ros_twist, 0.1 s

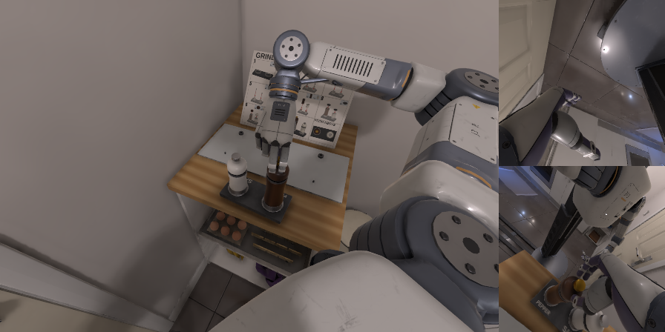R 344 -310 1067, 0 0 -100, -61 79 0, 37, tips 15 21 124, 24 73 125, 6 73 125, -10 42 60, -22 41 54. L 118 216 583, -98 2 -21, -20 -46 87, 96, tips 15 12 123, 21 -106 124, 4 -106 125, -13 -107 122, -28 -104 102. Base. Head -37 47. Camera 114 -48 1412, 55 -41 -73, -60 -80 0

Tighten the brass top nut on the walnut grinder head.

right_twist: {linear: {x: 0.000, y: 0.000, z: 0.000}, angular: {x: 0.00, y: 0.00, z: 0.00}}
right_gripper: {position: 0.038}
right_thumb: {thumb_x: 0.000, thumb_y: 0.000, thumb_z: 0.000}
right_index: {index_x: 0.000, index_y: 0.000, index_z: 0.000}
right_middle: {middle_x: 0.000, middle_y: 0.000, middle_z: 0.000}
right_ring: {ring_x: 0.000, ring_y: 0.000, ring_z: 0.000}
right_little: {little_x: 0.000, little_y: 0.000, little_z: 0.000}
left_twist: {linear: {x: 0.000, y: 0.000, z: 0.000}, angular: {x: 0.00, y: 0.00, z: 0.00}}
left_gripper: {position: 0.096}
left_thumb: {thumb_x: 0.000, thumb_y: 0.000, thumb_z: 0.000}
left_index: {index_x: 0.000, index_y: 0.000, index_z: 0.000}
left_middle: {middle_x: 0.000, middle_y: 0.000, middle_z: 0.000}
left_ring: {ring_x: 0.000, ring_y: 0.000, ring_z: 0.000}
left_little: {little_x: 0.000, little_y: 0.000, little_z: 0.000}
cmd_vel: {linear: {x: 0.000, y: 0.000}, angular: {z: 0.00}}
head: {pan: 0.00, tilt: 0.00}
